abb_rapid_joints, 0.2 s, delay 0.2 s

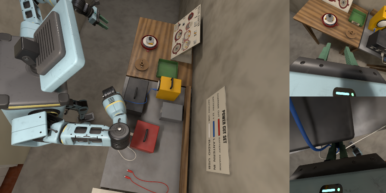R joints 119 24 -118 120 -109 72 128, 402 -101 847, 17 -8 -98, -46 -89 -1, 11. L joints 81 104 -49 132 -96 50 26, 438 417 1088, 70 -14 -70, -20 -98 0, 45. Torso joints 433. Base. Camera 378 -464 1912, 20 34 -92, 96 -27 11
T_ROB_R: MoveAbsJ [119.3,23.7,-118.1,120.2,-108.7,71.5,128.4], vmax, fine, tool0;
T_ROB_R: g_MoveTo 11.3;
T_ROB_L: MoveAbsJ [81.2,104.4,-48.5,132.3,-95.8,49.8,26.0], vmax, fine, tool0;
T_ROB_L: g_MoveTo 44.8;
Set_torso [433.1];
Set_base [0.0,0.0,0.0];

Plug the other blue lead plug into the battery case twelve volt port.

T_ROB_R: MoveAbsJ [119.0,25.0,-117.8,118.1,-108.2,70.8,125.0], vmax, fine, tool0;
T_ROB_R: g_MoveTo 0.0;
T_ROB_L: MoveAbsJ [81.0,104.0,-48.5,132.2,-96.2,50.0,26.2], vmax, fine, tool0;
Set_torso [434.4];
Set_base [-0.2,0.1,0.0];
